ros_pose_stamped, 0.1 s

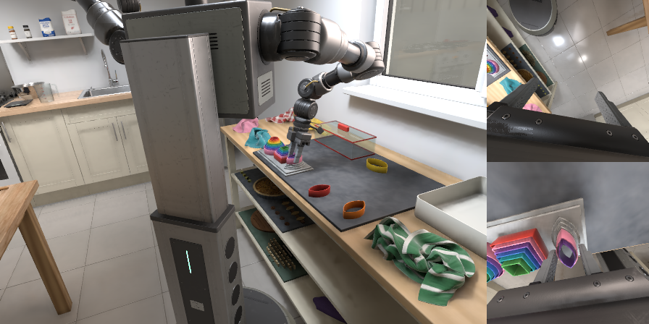R 424 -150 67, -18 20 -96, -73 -68 -1, 42. L 379 507 499, 0 0 -100, 0 100 0, 110. Base. Camera -730 -452 589, 83 38 -40, 39 -92 -8
right_pose: {position: {x: 0.4245, y: -0.1502, z: 0.0674}, orientation: {x: -0.909, y: 0.393, z: 0.125, w: 0.057}}
right_gripper: {position: 0.0421}
left_pose: {position: {x: 0.3795, y: 0.5071, z: 0.4991}, orientation: {x: 0.000, y: 1.000, z: 0.000, w: 0.000}}
left_gripper: {position: 0.1100}
base: {forward: 0.0000, left: 0.0000, turn_left: 0.000}

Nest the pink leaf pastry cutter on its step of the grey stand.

right_pose: {position: {x: 0.4245, y: -0.1501, z: 0.0674}, orientation: {x: -0.909, y: 0.393, z: 0.125, w: 0.057}}
right_gripper: {position: 0.0489}
left_pose: {position: {x: 0.3797, y: 0.5070, z: 0.4991}, orientation: {x: 0.000, y: 1.000, z: 0.000, w: 0.000}}
